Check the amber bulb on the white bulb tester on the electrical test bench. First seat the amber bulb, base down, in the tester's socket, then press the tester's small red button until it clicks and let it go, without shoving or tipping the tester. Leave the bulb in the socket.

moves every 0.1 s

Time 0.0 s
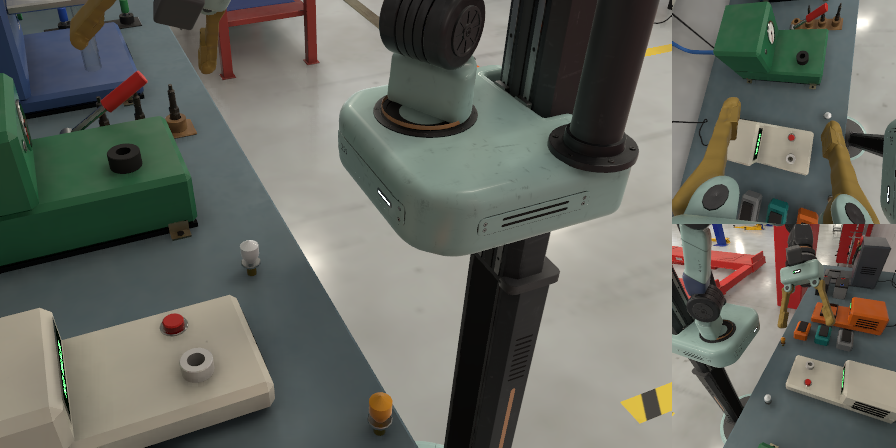C537 R456564403454578543588536531100e517513416

hold
R503505494501497500500
R507512485502493499500
R512520475503489498500
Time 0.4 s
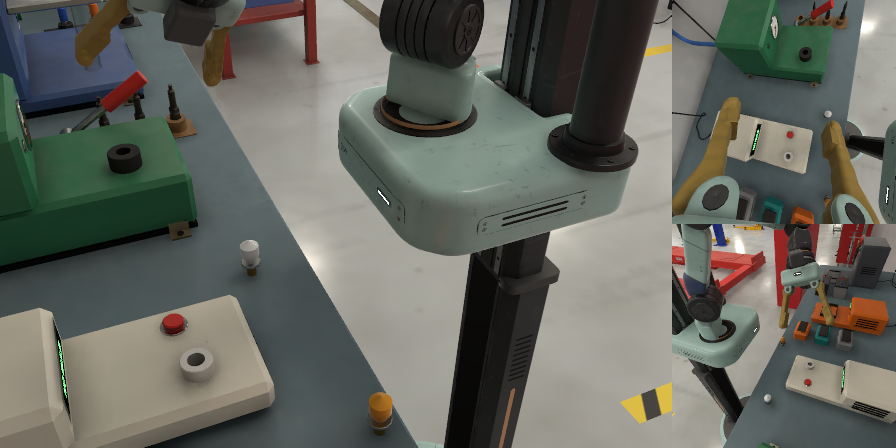C537 R458567399451577541586534538100e517513415

R516527467504486497460
R520530465504484497460
R522531466504482496460
R523531469504482496480
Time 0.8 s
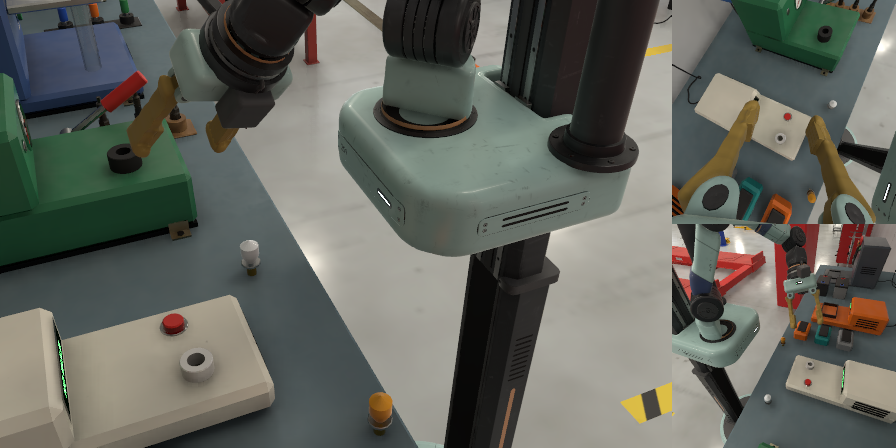C537 R466580384445576534576527559060e517515408

R523531471504482496500
R524531473503483496500
R525531474503483496500
R527531477504482496500
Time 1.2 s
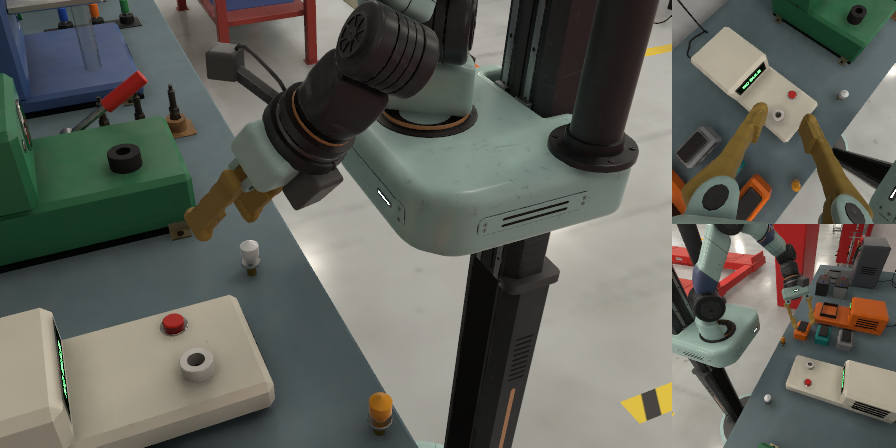C537 R476593373441577525559520578041e519518400

R529531479504482496500
R532532481504483496500
R535533482504483496500
R537534485504483496500
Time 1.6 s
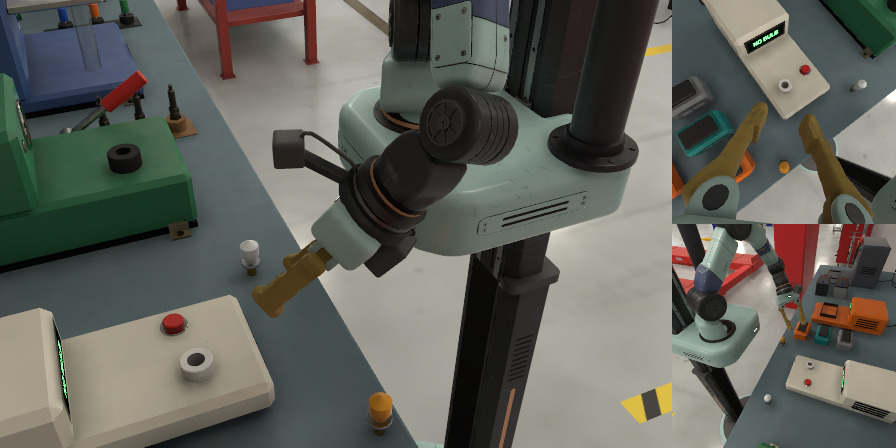C537 R488605366439578517541513590041e525523392

R539534488504483496500
R540534492504483495500
R541533495504483495500
R539530498504484496500
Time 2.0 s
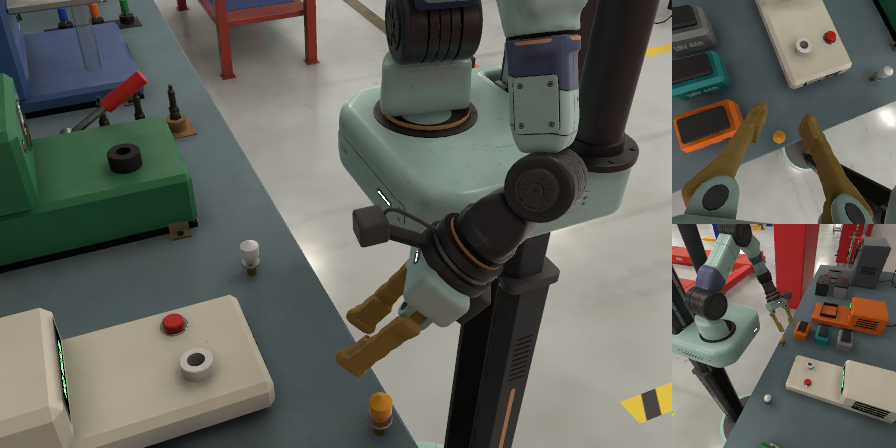C537 R506620362440580506516505599041e534530386

R536527500504486496500
R530522501503489496500
R522516502502492497500
R514509502501495498500
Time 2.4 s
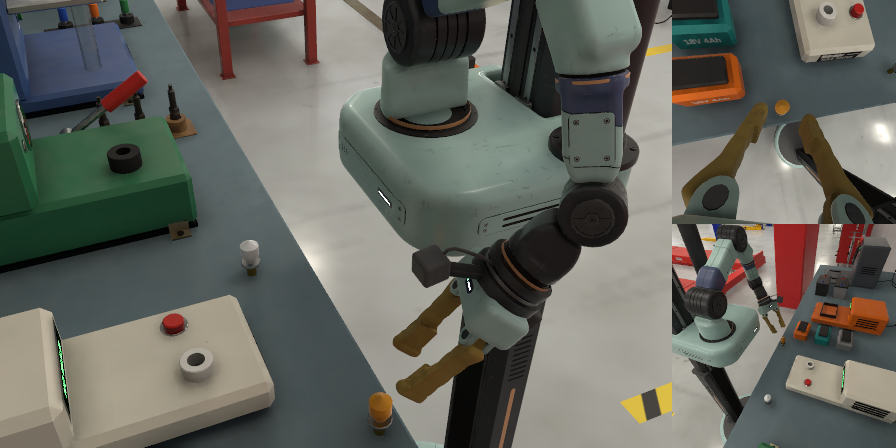C537 R518629362442581500501500600041e543535384

R506504501
hold
hold
R499501500
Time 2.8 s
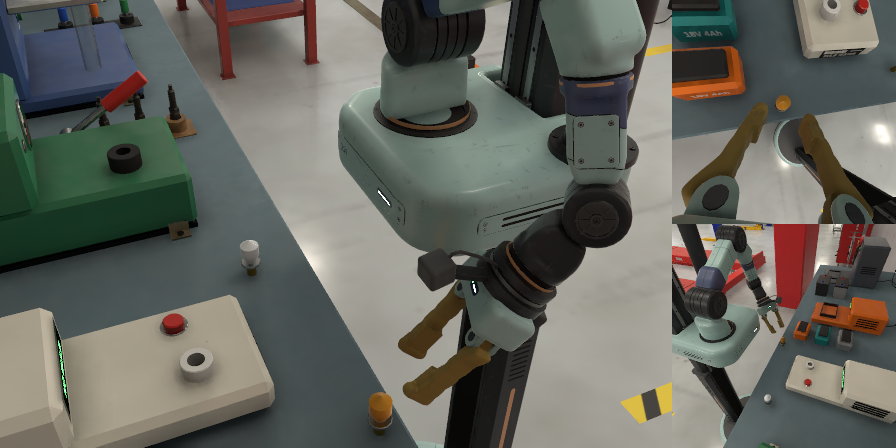C537 R519629362442582500500500600041e544536384

R496507500
R491514500
R487521499
R485524499500500499500
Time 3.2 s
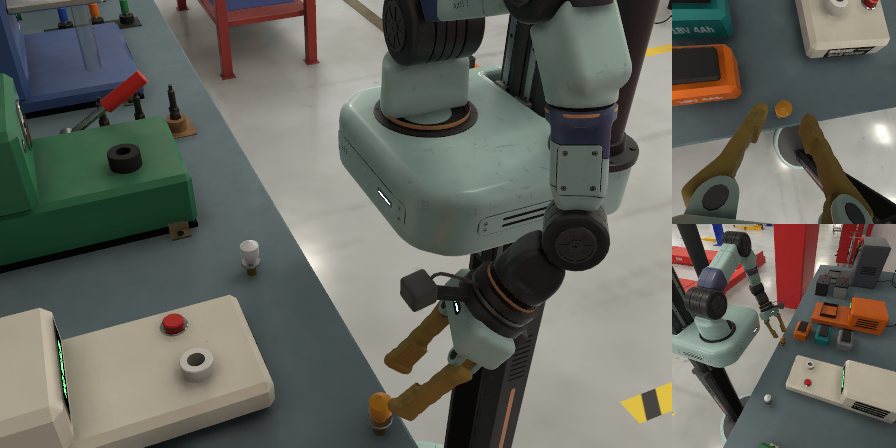C537 R515636362443582500500500600041e542540381

R486521500
R488516500
R492511500
R495507500
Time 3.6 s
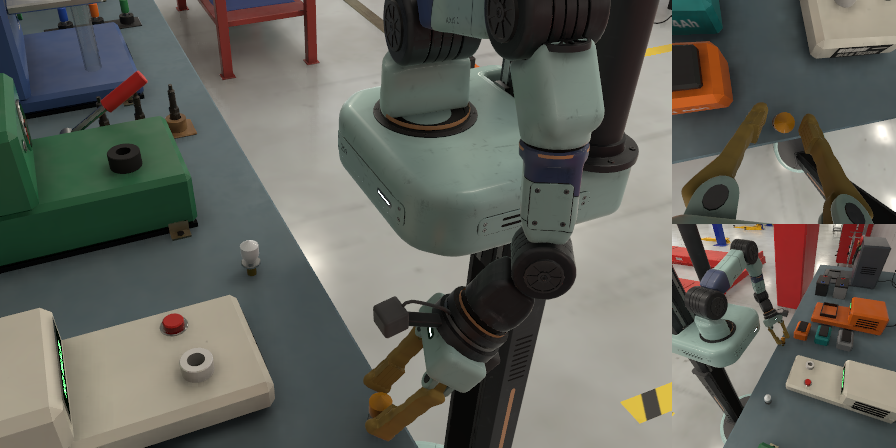C537 R510643362443582500500500600041e540545377

R498503500
hold
hold
R500500500500500500478
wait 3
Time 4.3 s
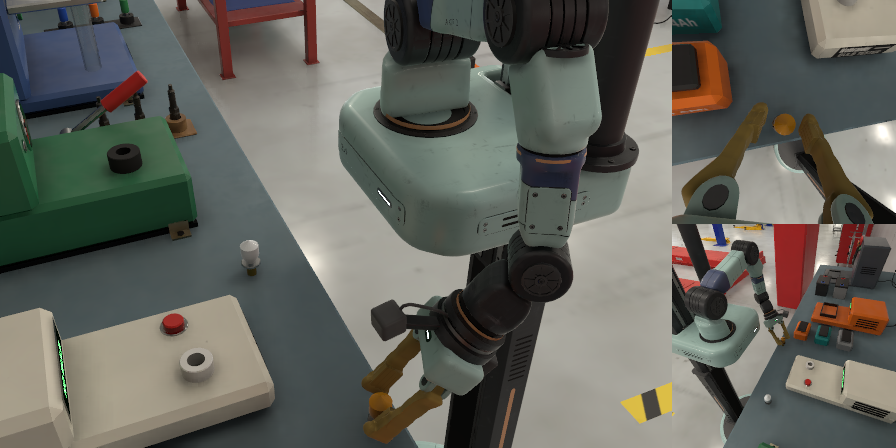C537 R510643362443582500500500600041e539546376

hold
hold
hold
hold
R500487500500500500495
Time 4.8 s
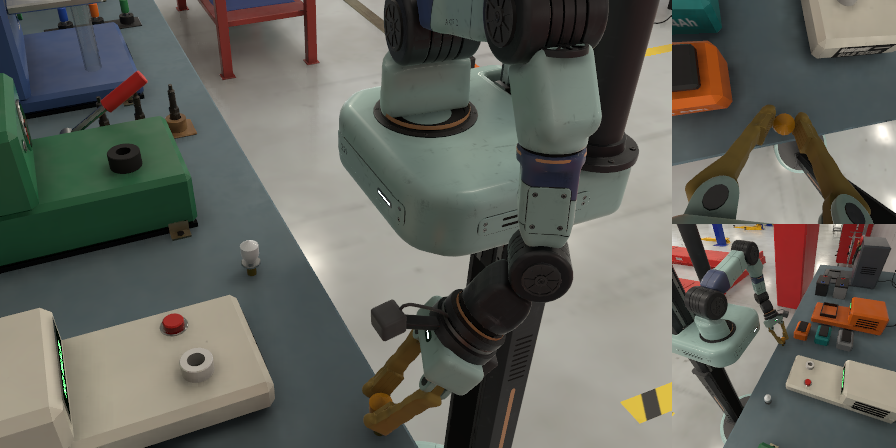C537 R510643362443582500500500600023e539546376

R499473500
R495462499
R489458498
R483463496
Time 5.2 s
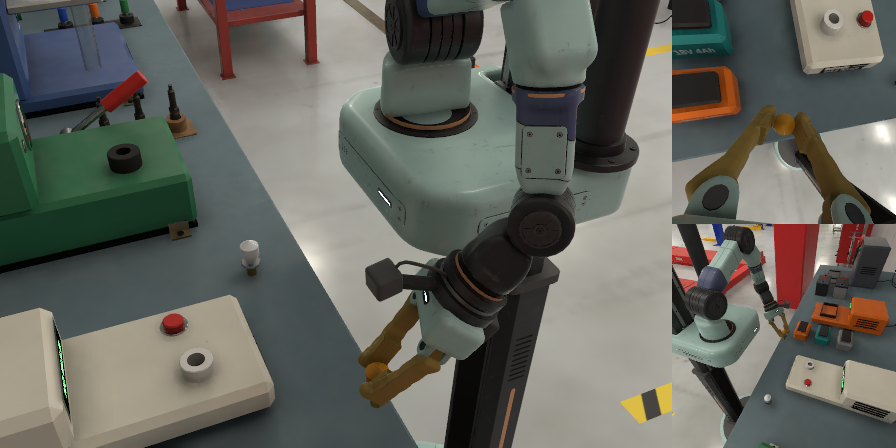C537 R508629361444583500500500600022e536534382

R481474495
R487486496
R495495498
R499499500
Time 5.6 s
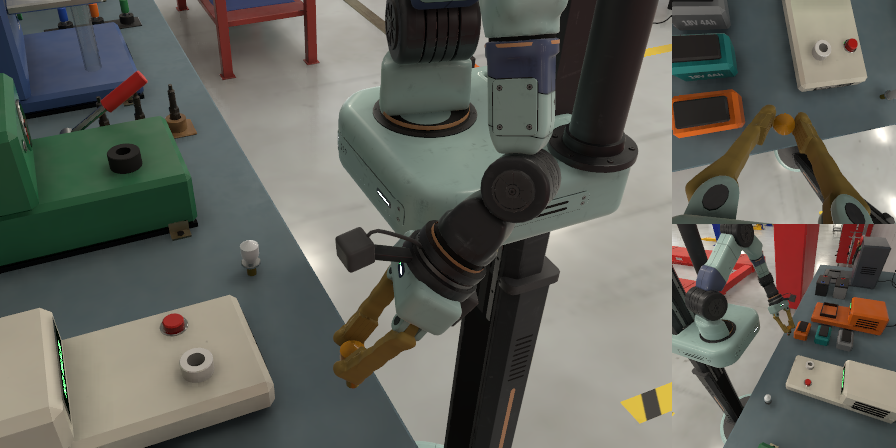C537 R502622360444583500500500600022e532529385

hold
hold
R486498502
R472497504
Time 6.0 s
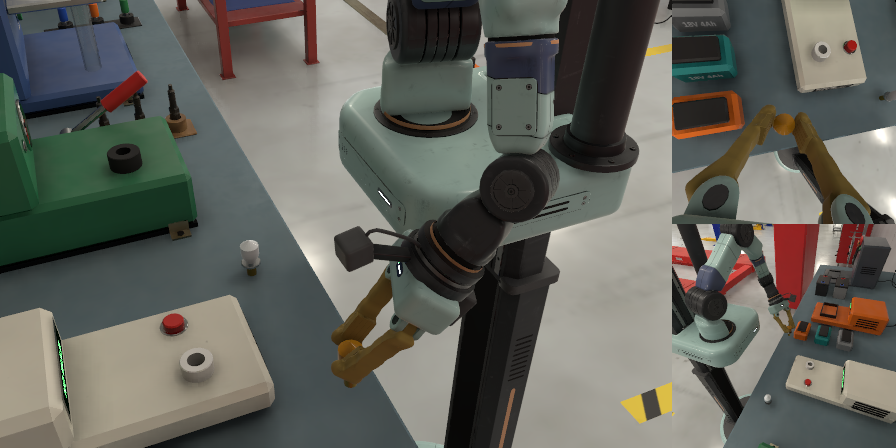C537 R501622360443582500500500600022e531529386

R459497510
R453497517500499501500
R456498522
R464500523
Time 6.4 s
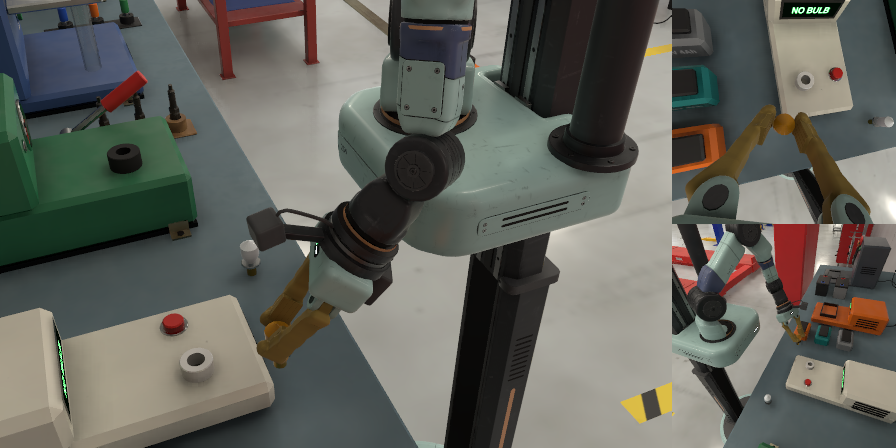C537 R483621366444583500499500600022e520526389

R474501521
R482501517
R490500509
R497500503
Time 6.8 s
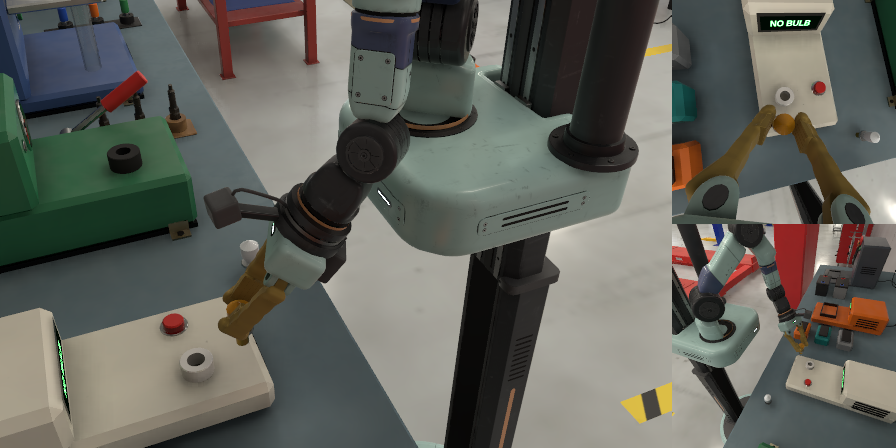C537 R474621373443582499499500600022e514525391

hold
hold
hold
R490501500
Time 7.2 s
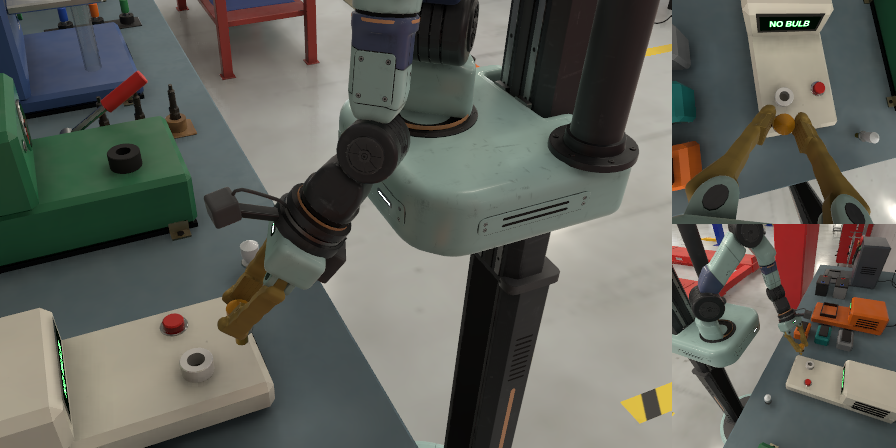C537 R474621373443582500499500600022e514525391

R480502500
R475502500
R475503500
R480508499
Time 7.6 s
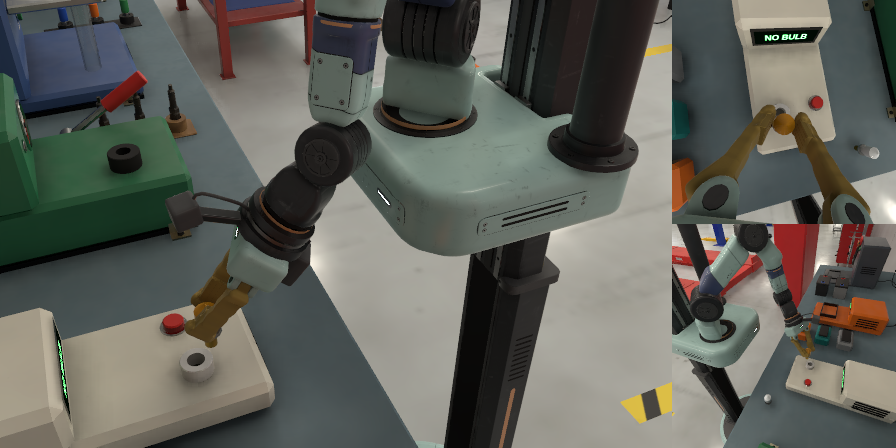C537 R465622373443582500500500600022e508527392

R487513499
R494515499
R499515500
R500513500
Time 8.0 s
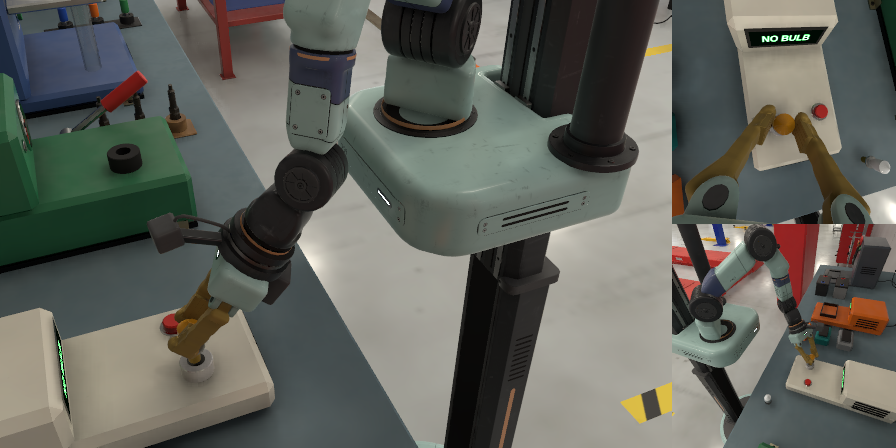C537 R461628373443582500500500600022e504532388

R500511500
R500508501
R501505501
R500502500
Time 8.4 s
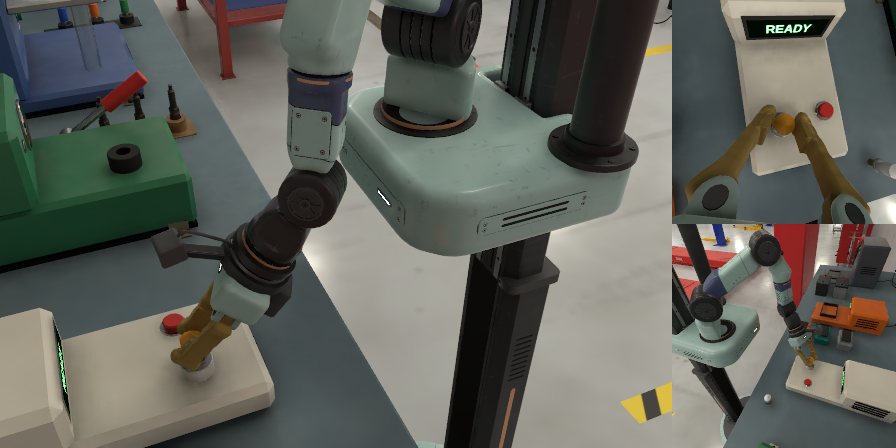C537 R461632373442582500499500600022e503535387

hold
R500501500
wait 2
R500501500500500500519
hold
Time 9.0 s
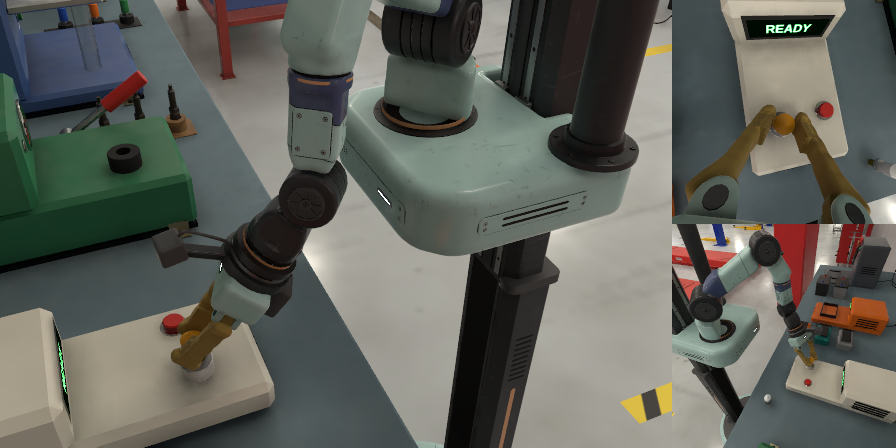C537 R462632373442582500499500600022e503535387

hold
hold
hold
hold
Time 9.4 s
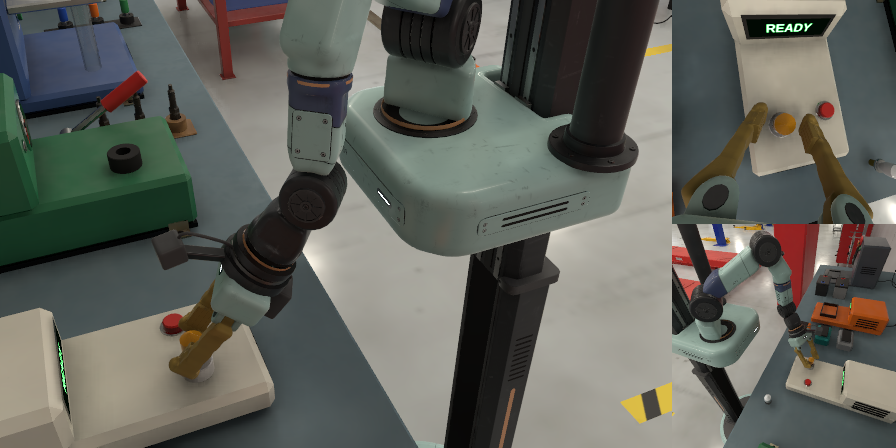C537 R461632373442582500499500600041e503535386

R503495500
R509488500
R512481505500501499500
R513477512500503499500
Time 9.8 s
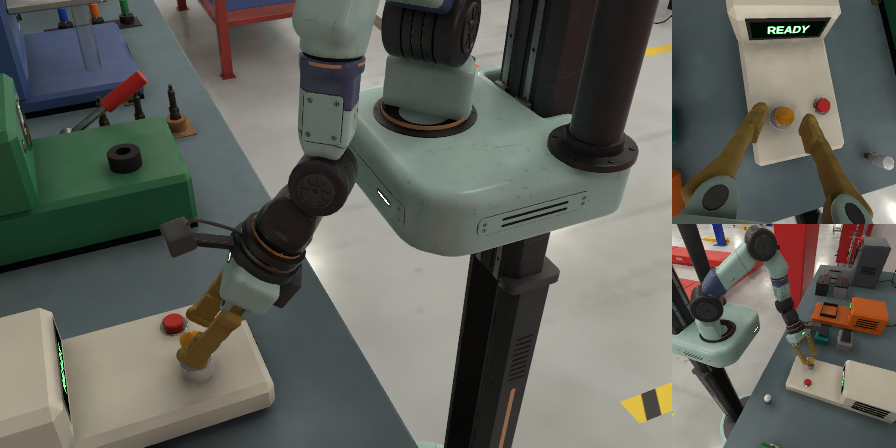C537 R465628374443582500500500600041e506531388

R507482521500506499460
R497492529500508498460
R491499531500508497460
R491501526500507498500
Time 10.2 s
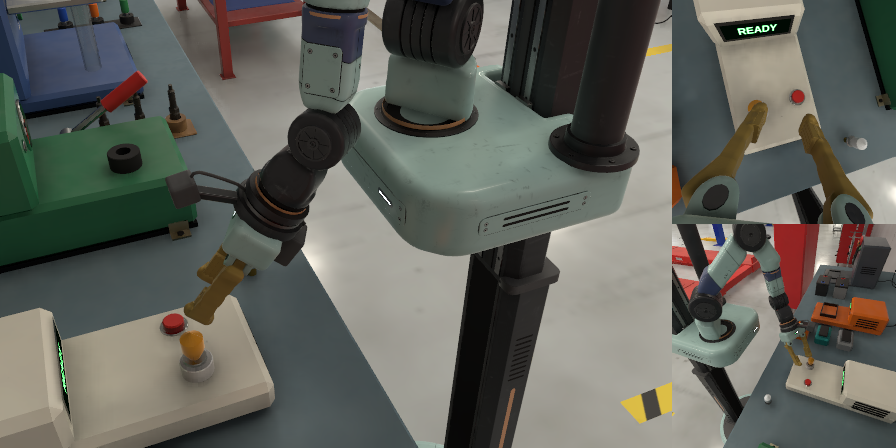C537 R465623384445584504509501600041e506525395

R494501517501505499500
R498501507501503500473
R500500501
hold
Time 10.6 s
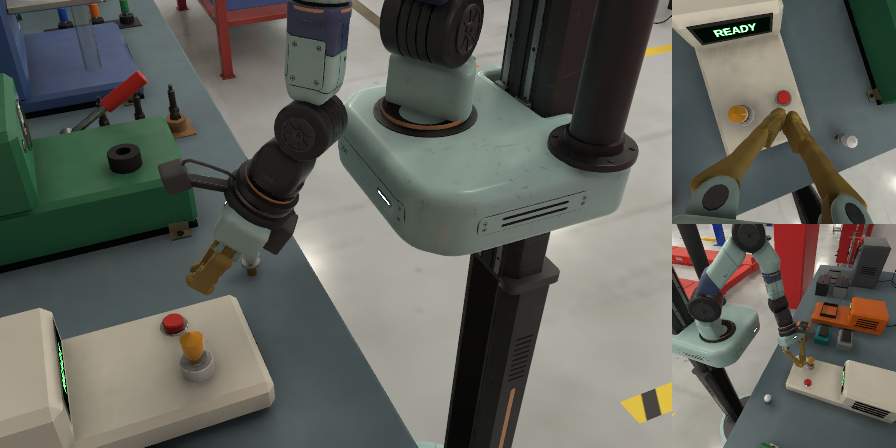C537 R464623388446584507514500599000e504525396

hold
hold
hold
R493505501
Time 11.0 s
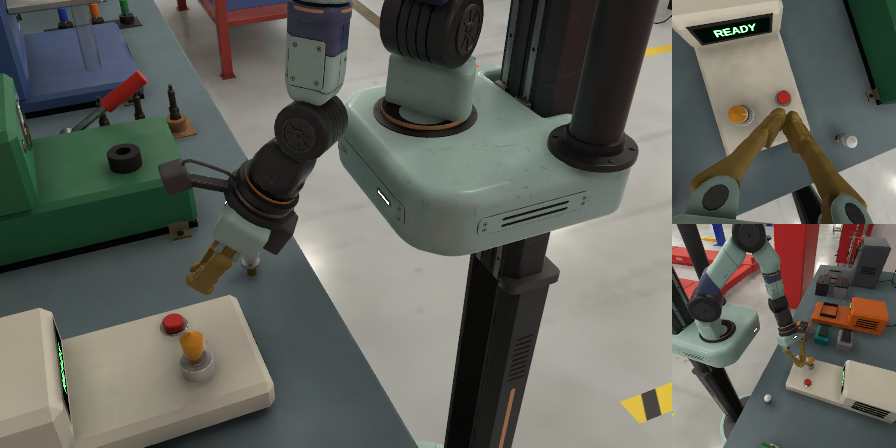C537 R463623388446584508514500599000e504525396

R486511502
R480514503
R479515503
R481516503
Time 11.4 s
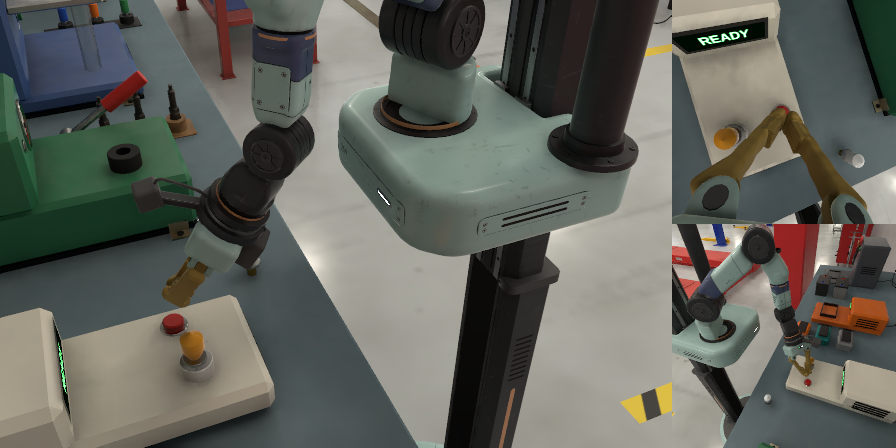C537 R455630390447584508514500599000e497530396

R485515502
R490514501
R495514500
R498513500
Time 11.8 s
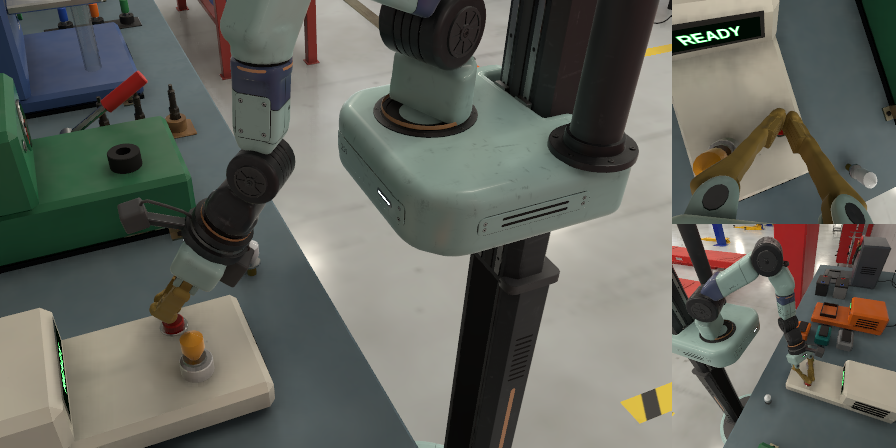C537 R451636390446584508514500599000e492536394

R499511500
R500507500
R500505500
hold
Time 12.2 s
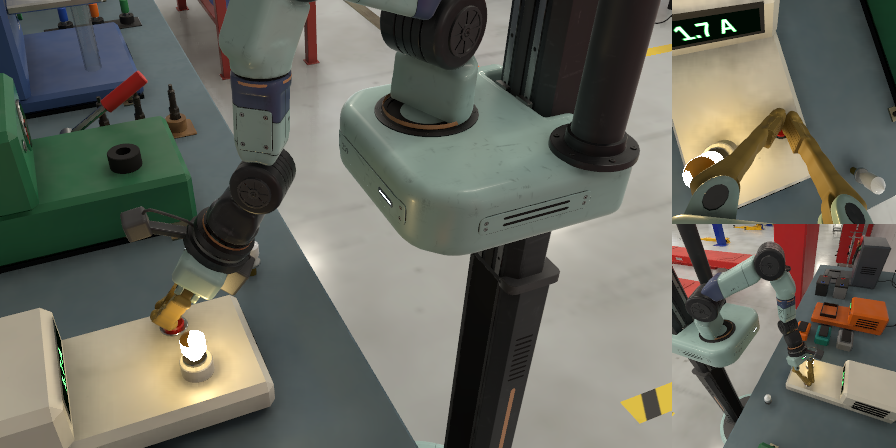C537 R451638390446584507514500599000e491539393

hold
hold
hold
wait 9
R501493500
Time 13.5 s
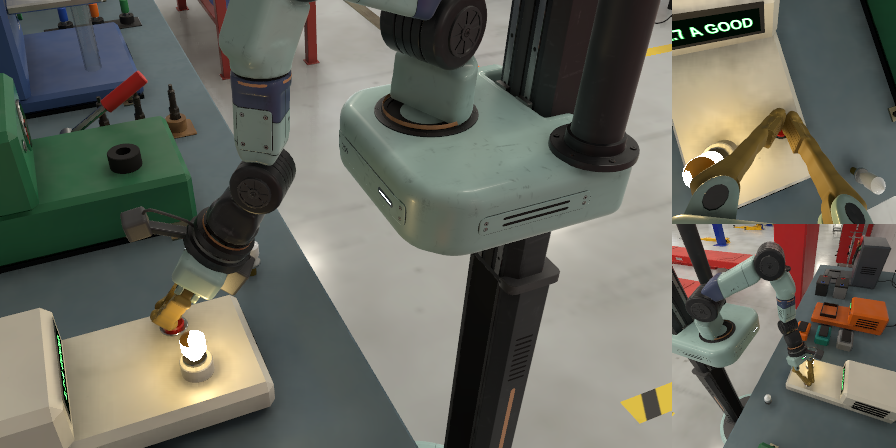C537 R451638390446584507514500599000e491539393

R503480500
R510466499
R519458498
R525457498
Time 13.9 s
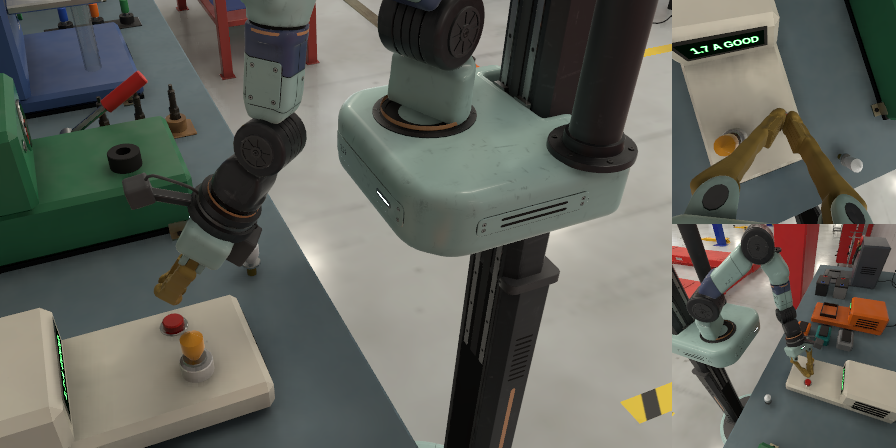C537 R455625389446584507514500599000e499528397

R527461497500500500540
R524469497500500500540
R518477498501500499540
R510487499501500499540
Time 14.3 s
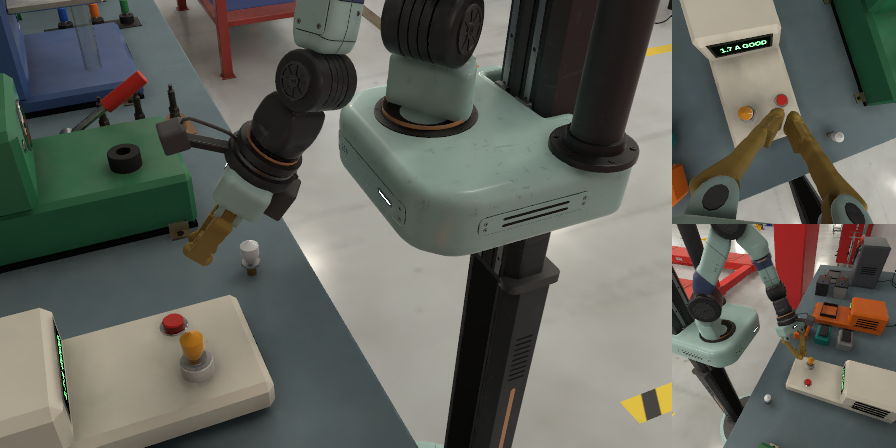C537 R465611388446584507514500599011e511518405

R504496500500500499540
R500500500500500500540
R500500500500500500540
R500500500500500500534
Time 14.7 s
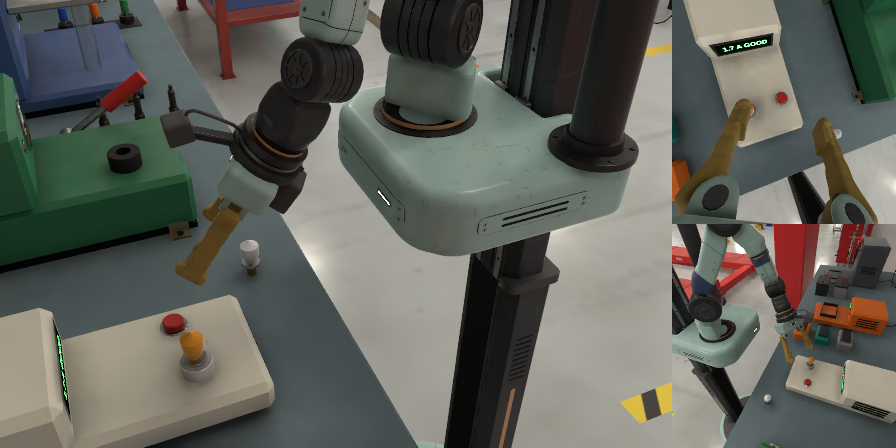C537 R466610388446584507514500599090e512517405

hold
hold
hold
hold
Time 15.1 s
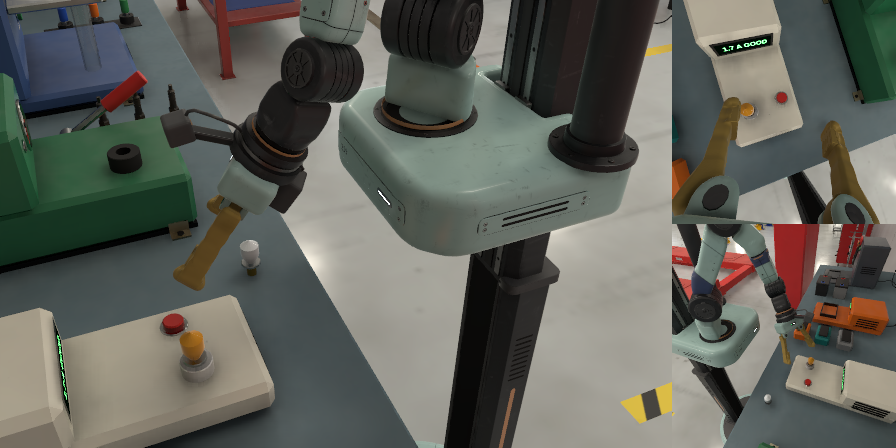C537 R466610388446584507514500599100e512517405

hold
hold
hold
hold
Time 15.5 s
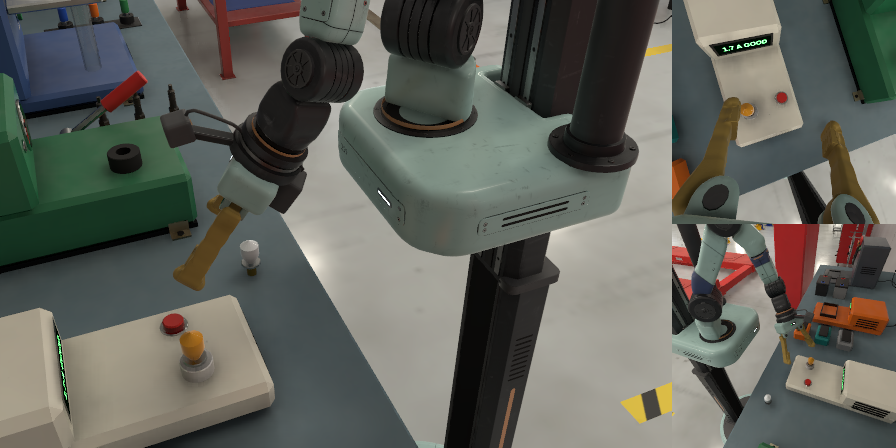C537 R466610388446584507514500599100e512517405

done
